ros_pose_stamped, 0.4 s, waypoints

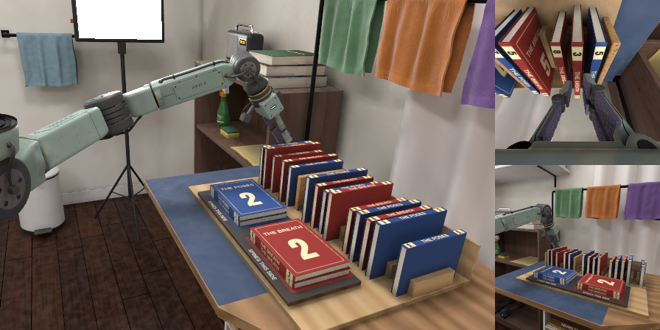R 953 233 173, 57 0 -82, 0 100 0, 19. Base. Camera 339 -748 526, 42 83 -36, 90 -43 5
pose: {position: {x: 0.9528, y: 0.2330, z: 0.1732}, orientation: {x: 0.002, y: 0.954, z: 0.001, w: 0.299}}
gripper: {position: 0.0189}
base: {forward: 0.0000, left: 0.0000, turn_left: 0.000}

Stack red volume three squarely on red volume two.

pose: {position: {x: 0.9781, y: 0.2327, z: 0.1370}, orientation: {x: 0.002, y: 0.954, z: 0.001, w: 0.299}}
base: {forward: 0.0000, left: 0.0001, turn_left: 0.000}
